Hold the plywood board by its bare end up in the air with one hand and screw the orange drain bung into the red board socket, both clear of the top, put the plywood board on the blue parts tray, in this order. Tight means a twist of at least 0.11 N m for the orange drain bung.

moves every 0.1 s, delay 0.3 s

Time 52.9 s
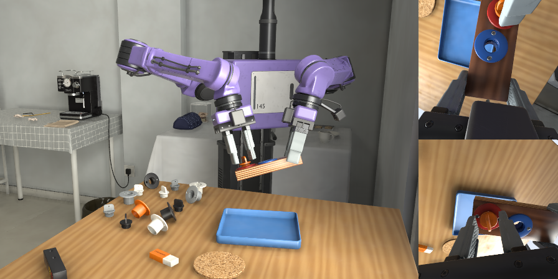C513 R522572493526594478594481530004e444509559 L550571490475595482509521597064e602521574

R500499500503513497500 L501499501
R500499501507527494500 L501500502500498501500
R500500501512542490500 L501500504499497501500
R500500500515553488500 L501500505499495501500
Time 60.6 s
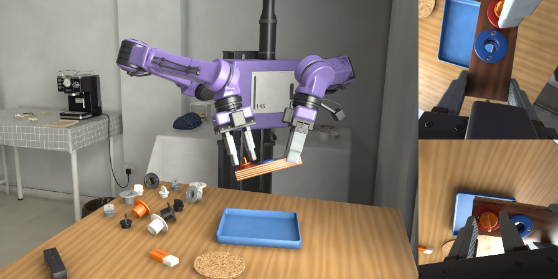C513 R522572493526594478594481530036e445509559 L550571490474595482509521597064e602521574

hold
hold
hold
R500500501500502499500
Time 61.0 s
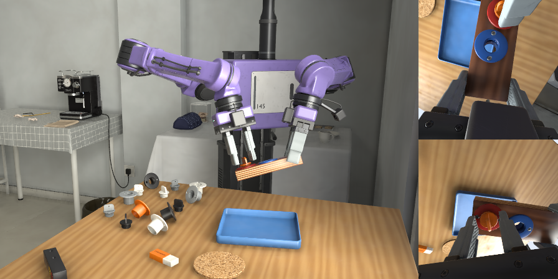C513 R523572493526594478594481530007e445509559 L550571490475595482509521597064e602521574

R500500501503512497500 L500499501
R500500500507525494500 L500500502500498501500
R500500500511540491500 L500500504499496502500
R500500500514550489500 L501500505499495502500
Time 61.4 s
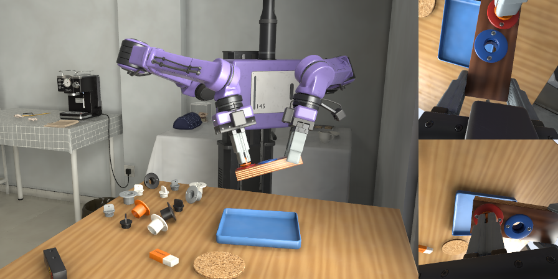C513 R523572493526594478594480528003e445509559 L550571490475595482509521597064e602521574

R501500501515556487500 L501500506499495502500
R500500501516558487500 L501500506499495501500
R500500500516559487500 L500500505499495501500
R500499500516559487500 L500500505499495502500e513497500
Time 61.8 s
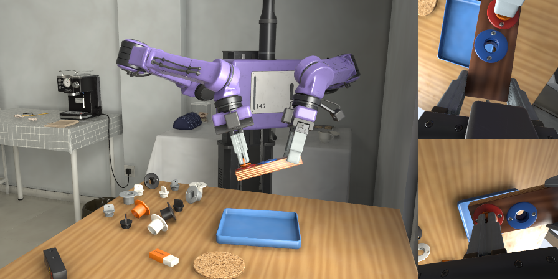C513 R522572493526594478592469477003e444509559 L550571491474595480505522597064e608518574

R500500500516559487500 L500500505499495502500
R500500500516558487500 L501500506499495501500
R500500500516558487500 L501500506500495501500
R500500500516559488500 L500500506500495501500
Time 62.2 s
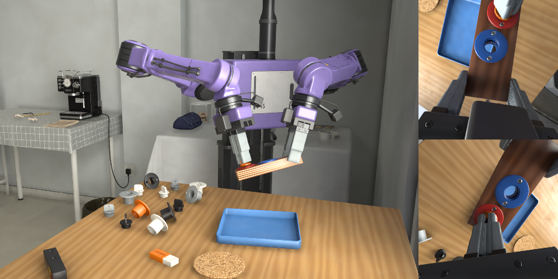C513 R522572493526594478545468417003e444510559 L550571492474594477498524597064e613516574

R500500500516559488500 L500500505499495501500
R500500500516559488500 L500500505499495501500
R500500500517558488500 L500500505499496501500
R500500501517558488500 L500500505499496501500
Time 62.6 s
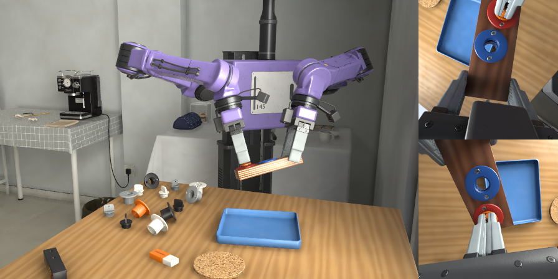C513 R523572493527594478473486405003e444511559 L550572494474593474492525597064e616514575

R500500500517559487500 L500500505498495501500
R500501500517559487500 L500501505498495501500
R500501500517559487500 L500501505498495501500
R500500501517558488500 L500500505498496501500
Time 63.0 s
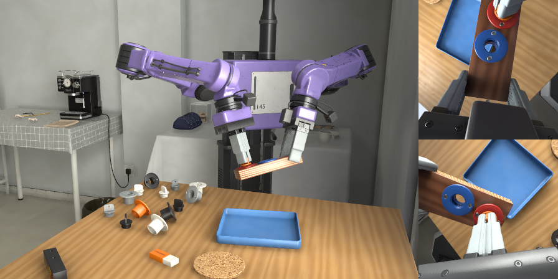C513 R523572493527594478416511447003e444512559 L550572496474592471486526596064e618511576

R500500501517558488500 L500500505498496501500
R500500500517558487500 L499500505498496501500
R500500500517559487500 L499500505498496501500
R500500500517559487500 L499500505498496501500
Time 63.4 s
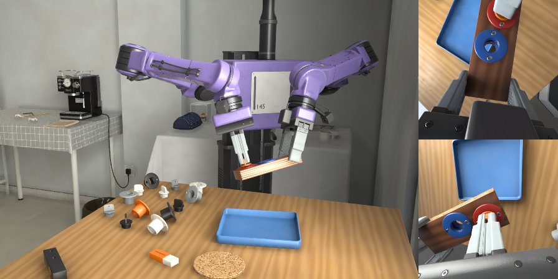C513 R523573493526594478407531520003e444512558 L550573498475591468479527594064e620509577

R500500500517558487500 L499500505498496501500
R500500501517558487500 L499501505498496501500
R500500501517558487500 L499501505499495501500
R500500500516558487500 L499501505499495501500
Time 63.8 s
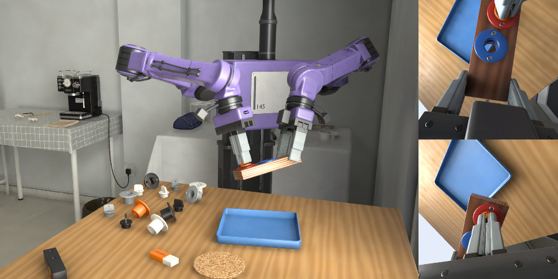C513 R523573493526594478452533581003e444513558 L550573499476590465473529592064e620506578

R500500500515553488500 L499500505499496501500
R500500500513546490500 L499501504498496501500
R500499500511538492500 L499500504499497501500
R500499500509531493500 L500500503499498501500e503499500
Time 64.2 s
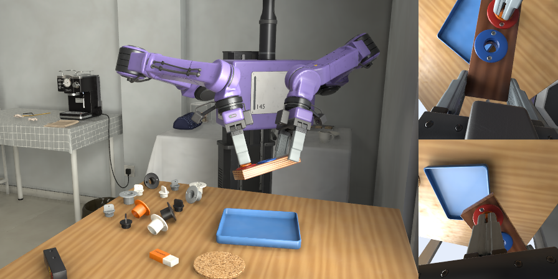C513 R523573493526594478523516596003e443514558 L549574501477590462468530590064e620503579

R500500500507524495500
R500500500505517496500e498507499 L500500502499499500500
R500500500502510498500
hold
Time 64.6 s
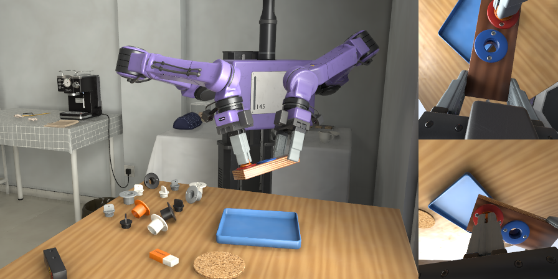C513 R523573493526594478565500576003e444514558 L549574502478589460464531588064e620503579

hold
hold
hold
R499499500501501500540
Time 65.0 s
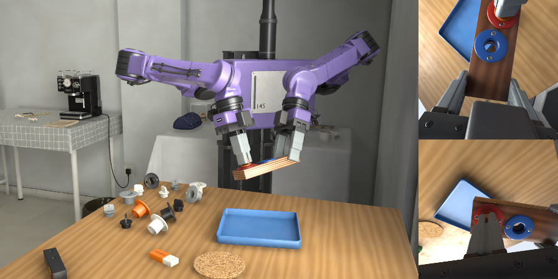C513 R523573493526594478573496569003e443516558 L549574502478589460464531588064e620502579

R499499500501501499540
R499499500500501499540
R501500500500500500540
R501500500500500500540 L500499500500500501500
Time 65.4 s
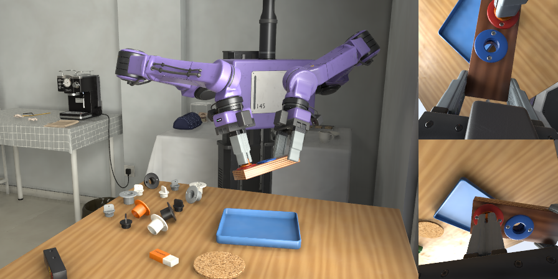C513 R523573493526594478573496568020e443516558 L549574502478589460464531588064e620502579

R501500500500500500512
hold
hold
R500499501500499501500
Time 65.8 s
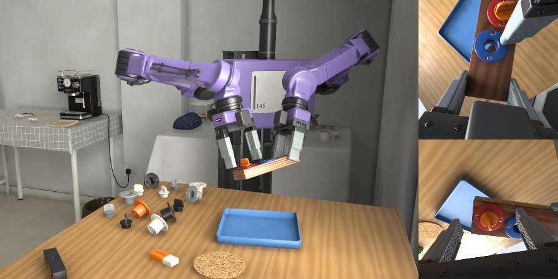C513 R523573493526594478573496568086e443516558 L549574502478589459463531588064e620502579

R500499501499497501500
R500499500497489503500
R500499500493475506500
R499499501489460509500
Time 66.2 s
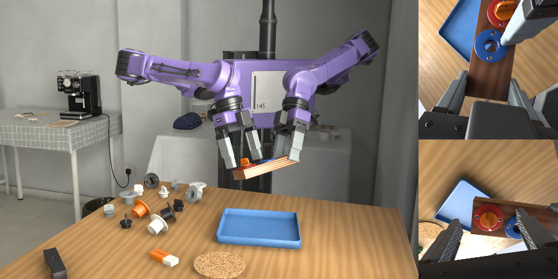C513 R523573493526594478572496569086e443516558 L549574502478589459463531588064e620502579

R499498501486449512500
R499498501484444513500
R500498500484444513500
R501499501487455509500
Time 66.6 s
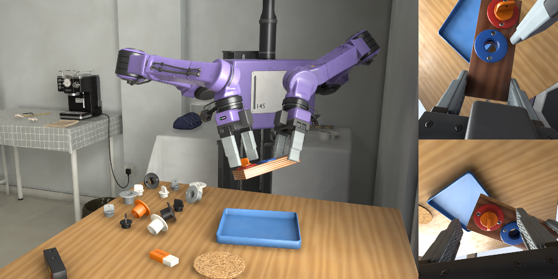C513 R522573493526594478537511592086e443515558 L549574502478589460463531588064e620502579

R503501500493472502500
R505503500499486495500
R508506500502490490500
R509507500504490487500
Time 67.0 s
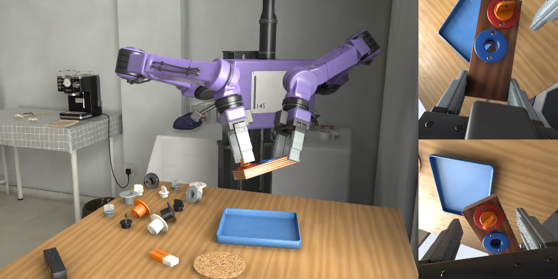C513 R523572493527594478479528594086e443515558 L549574502478589459463531588064e620502579

R510508500504489485500
R511507500504489484500
R510507500504489484500
R509506500503490486500
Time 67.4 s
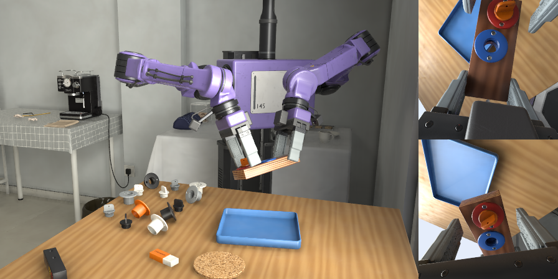C513 R526575493543589486471528592086e442518558 L549574502478589459463531588064e620502579

R507505500502492489500
R505503500501495493500
hold
hold
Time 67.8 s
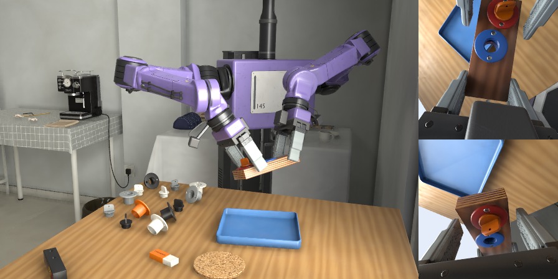C513 R529577493559581496465530589086e442521558 L549574502478589459463531588064e620502579

hold
R500499500500500500460
R500499500500500500460
R500499500500500500460
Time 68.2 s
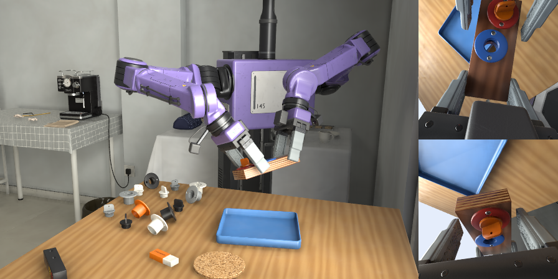C513 R530577493561579497464531588086e442522557 L549574502478589459463531588064e620502579

R500499500500500500490
R500500500500500500490
R500500500500500500490
hold
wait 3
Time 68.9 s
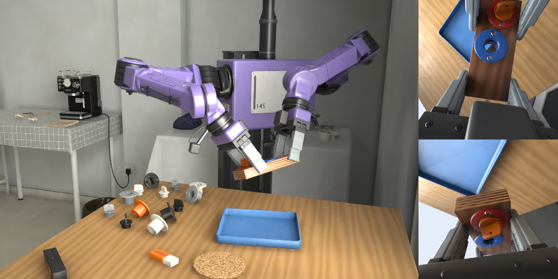C513 R530577493561579498463531588064e442522557 L549574502478589459463531588064e620502579

L500500501500500500517
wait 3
L501497501
L502492504
L504483509
L506474516
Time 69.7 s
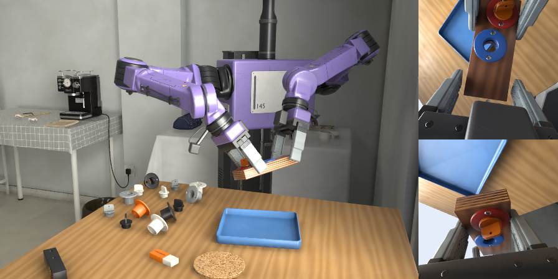C513 R530578493561579498463531588064e442522557 L549574502478589459463531588081e620502579

R500500499501501500500 L508468525
R499501496502503501500 L509468535
R497505490503506502500 L509471541e521473524
R494509482505510503500 L508476543
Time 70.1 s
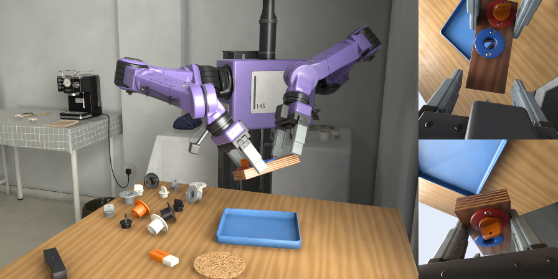C513 R530578493561579498463531588064e442522557 L550568506478589459463531587081e624495583

R493513475506513504500 L506483538
R491516470508515506500 L504489528
R491517470508516506500 L502494517
R491518470508517506500 L501497508
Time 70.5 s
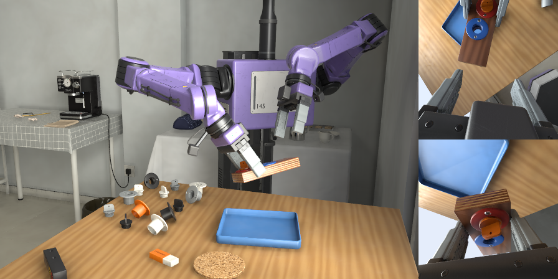C513 R528580488559581496470525592064e445521554 L554557520478588459463532587081e631486592

R491518473508517506500
R492518477509517506500 L500500501
R494517482508517506500
R495517485508516506500
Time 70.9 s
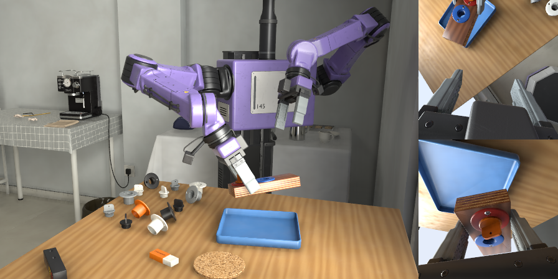C513 R525586477552585494488514598064e452519548 L555555526478589459463531587081e633483595

R496514489506513505500
R497510492505509504500
R498505496502506502500
R499502498501503501500
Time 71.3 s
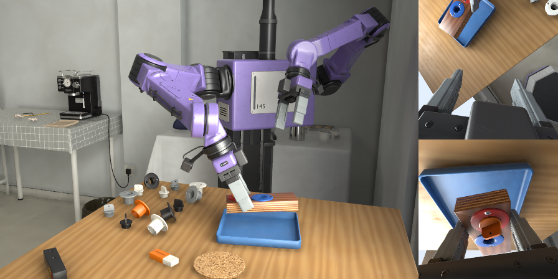C513 R522593471544590494508503600064e459519543 L555555526478589459463531588081e633483595

hold
hold
hold
hold
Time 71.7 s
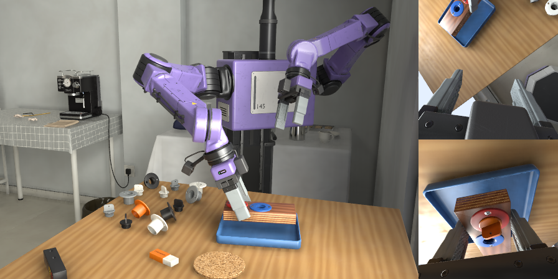C513 R521595469541591494515500599064e460519542 L555555526478589459463531588081e633483595

hold
R500498501
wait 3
R500501500
R500505500
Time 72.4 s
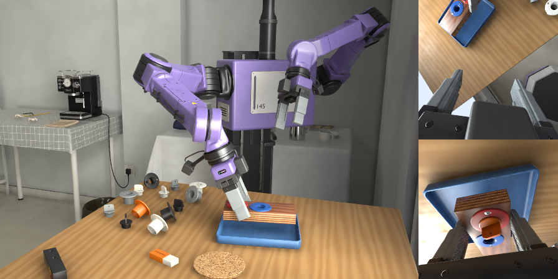C513 R521595469541591494515500599064e460519542 L555555526478589459463531588081e633484595

R501510500
R501515500
R501516500
R500515500499500499500
R500509500
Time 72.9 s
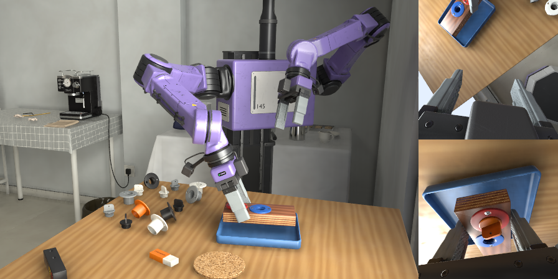C513 R522597469541591494515500599064e461521542 L555555526478589459463531588081e633483595

R499505500
R500501500
hold
hold
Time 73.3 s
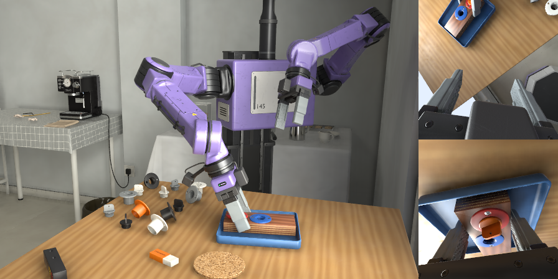C513 R522602469542591494515500599064e461523541 L555555526478589459463531588081e633483595

R500500500500500500514
hold
hold
hold
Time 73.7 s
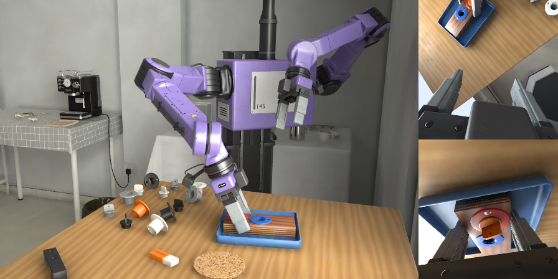C513 R522603469541591494515500599072e461523541 L555555526478589459463531588081e633483595

R500497500
R500492500
R500482501
R500470501
R499460505
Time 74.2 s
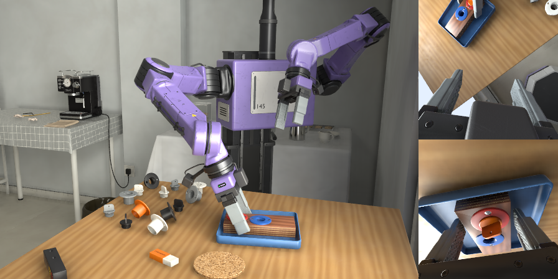C513 R522602469542591494515500599078e461522541 L555555526478589459463531588081e633484595

R498455512
R496455520
R495457527
R495464528
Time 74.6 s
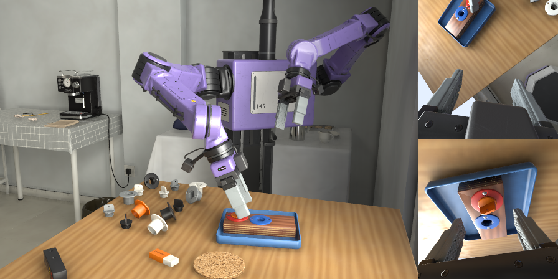C513 R521589470542591493515501599078e458517544 L555555526478589459463531588081e633484595

R497474523
R498485514
R499493507
hold
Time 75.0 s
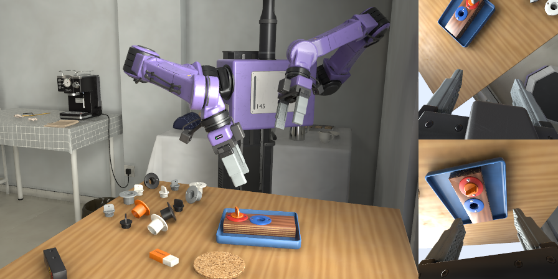C513 R520576480542591493515501599078e450513552 L555555526478589459463531588081e633484595

R500500501
hold
hold
hold
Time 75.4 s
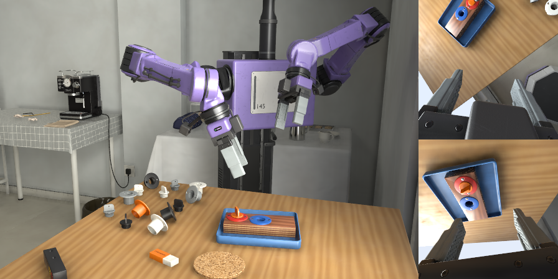C513 R519574481542591493515500599078e448513553 L555555526478589459463531588081e633484595

hold
hold
R500500500
hold
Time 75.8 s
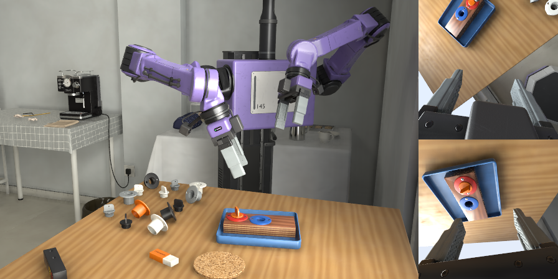C513 R520574481542591493515500599078e449513553 L555555526478589459463531588081e633483595

hold
hold
hold
hold
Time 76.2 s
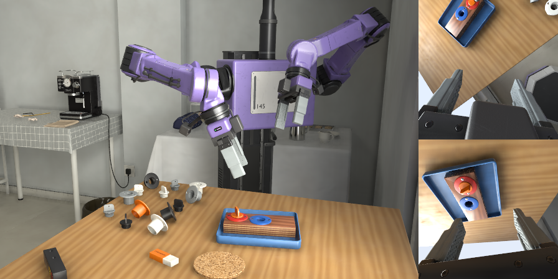C513 R520574481542591493515500599078e449513553 L555555526478589459463531588081e633483595

done
